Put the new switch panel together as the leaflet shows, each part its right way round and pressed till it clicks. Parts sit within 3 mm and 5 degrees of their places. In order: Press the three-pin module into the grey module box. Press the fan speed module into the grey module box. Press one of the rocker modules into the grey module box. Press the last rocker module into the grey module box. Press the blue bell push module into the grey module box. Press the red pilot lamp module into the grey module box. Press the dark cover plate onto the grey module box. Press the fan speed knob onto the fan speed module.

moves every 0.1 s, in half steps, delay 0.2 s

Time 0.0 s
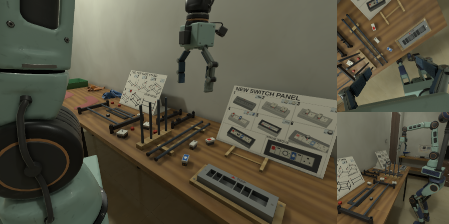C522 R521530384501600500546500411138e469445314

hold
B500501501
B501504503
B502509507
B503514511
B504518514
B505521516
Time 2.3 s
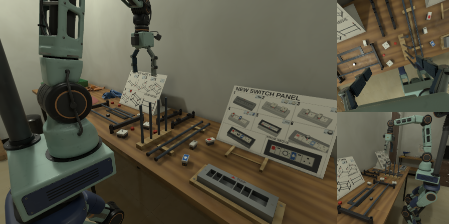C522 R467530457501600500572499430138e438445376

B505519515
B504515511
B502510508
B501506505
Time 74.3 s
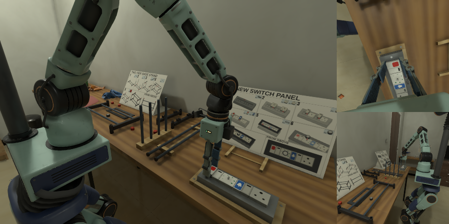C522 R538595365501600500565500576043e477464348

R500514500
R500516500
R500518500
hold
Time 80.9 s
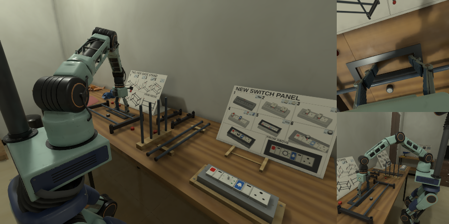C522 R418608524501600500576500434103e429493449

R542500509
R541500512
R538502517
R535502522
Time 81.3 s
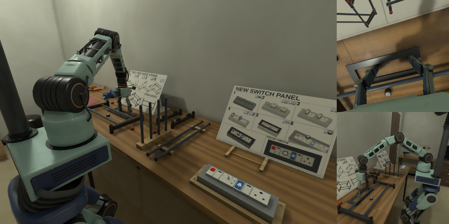C522 R425608525500600500576500434103e433494449

R529500521
R522496521
R511480511
R501466502500506500500
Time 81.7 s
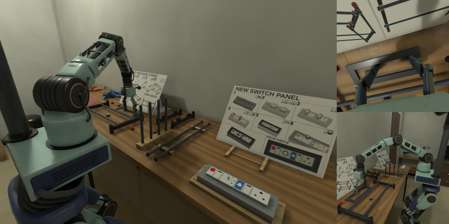C522 R432608530500600500575500434103e435499451

R494464500500536500500
R494476500500566500500
R494484502500578500500
R496486501500582500500
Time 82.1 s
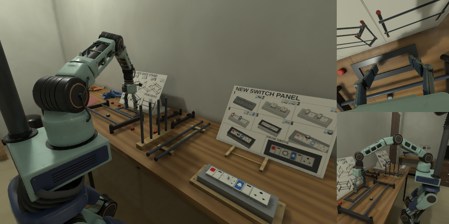C522 R432602531500600500556500417103e433496450

R495486504500582500500
R495488504500580500503
R493488504500578500500
R493488504500580500500
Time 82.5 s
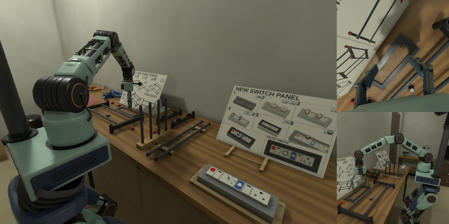C522 R431599531500600500505500400103e429494450

R491488505500582500500
R489488505498576501500
R481486507498548501500
R476486511500518500500
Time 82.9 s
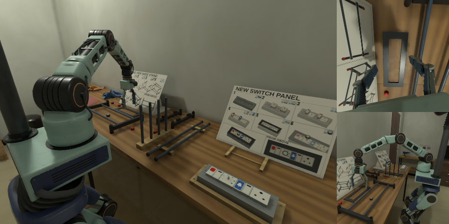C522 R429596532500600500446500416106e424494450

R484490509
hold
R500500500500500500500
hold
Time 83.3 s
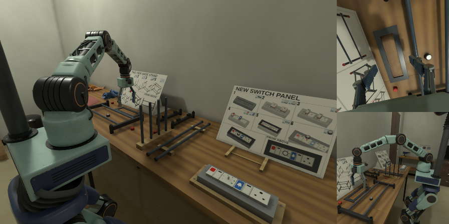C522 R425594534500600500434500425106e422495450

R500502500500500500495
R500520500
R502540499500500500492
R501550498
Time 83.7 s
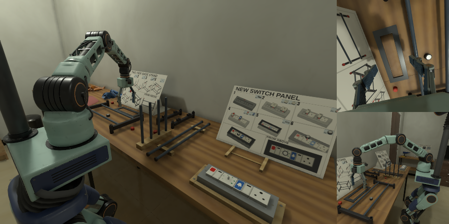C522 R425596534500600500434500425101e422496451

R501552498
R500544500
R500534500
R500516500
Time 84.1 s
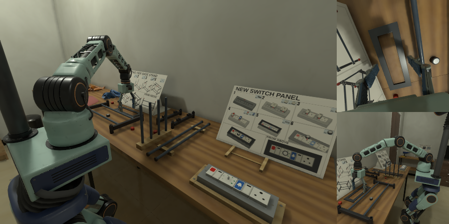C522 R425607533500600500434500425098e422501453

hold
hold
R500500500500500500480
hold
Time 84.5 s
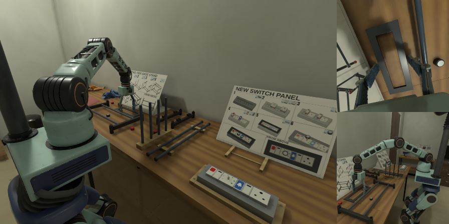C522 R425608533500600500434500425098e422501453

hold
hold
hold
hold
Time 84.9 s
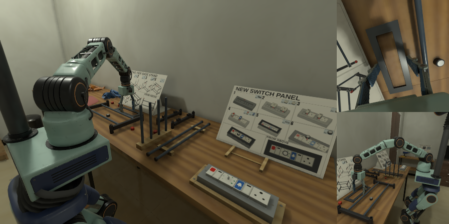C522 R426608533500600500434500425089e422501453

R498488501
R498462499
R503426497
R511396493
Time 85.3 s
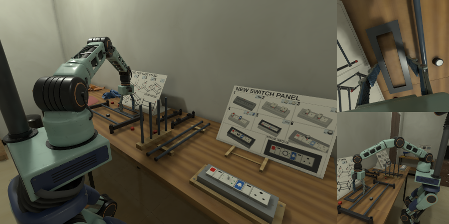C522 R425604533500600500434500425088e421499452

R530396481
R560414463
R585444446e544436457
R601470437e550444455
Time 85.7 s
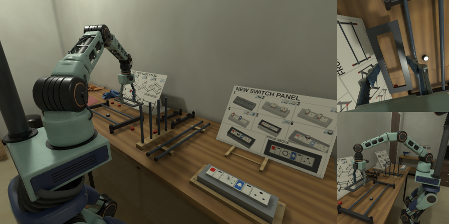C522 R435582527500600501434501425088e424485445

R604490434e547456460
R604496434e544462463
R606498432e544468463
R606498432
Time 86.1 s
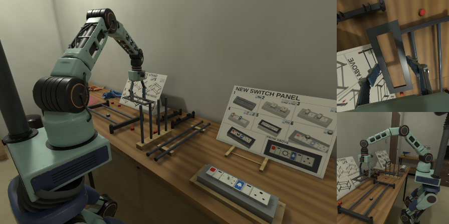C522 R455580515500600500434500425088e435474436

R606498434
R606496434
R606496434
R606496434
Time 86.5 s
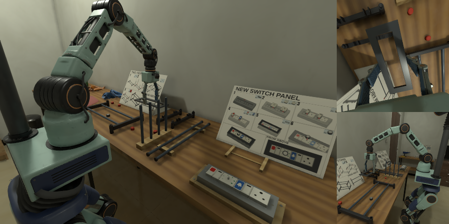C522 R481579498500600500434500425088e445469428

R604498432
R604498434
R604498432
R601498429
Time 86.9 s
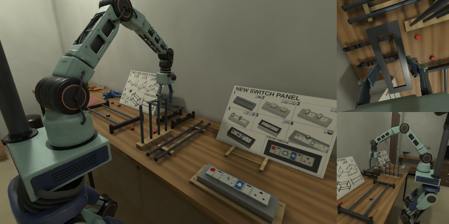C522 R504578483500600500434500425088e454468422

R597496424
R593496416501500498500
R587498410
R580498406
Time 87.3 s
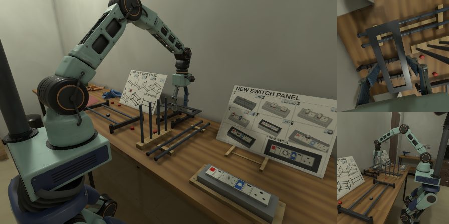C522 R525578465500600500434500424088e464468415

R572498399e535496455
R564498393
R555498390
R546498388
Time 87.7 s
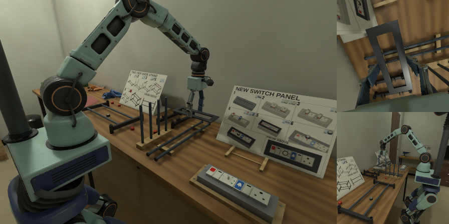C522 R541578442500600501434501424088e471467405

R541500383
R533500379
R525498377
R518498375
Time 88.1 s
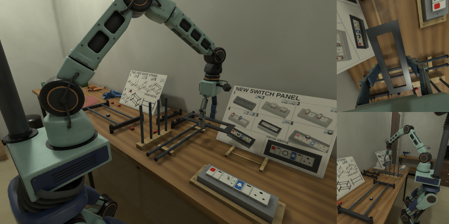C522 R549577416500600500434501424088e474465395

R512500377
R512500377
R512500378
R510500377
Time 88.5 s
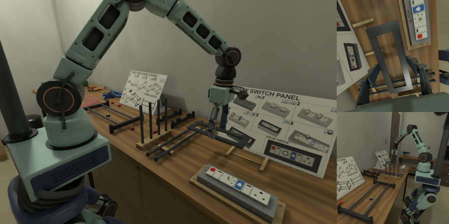C522 R552577388500600500435500424088e475462384

R510502377
R512504377
R511522387
R506554409
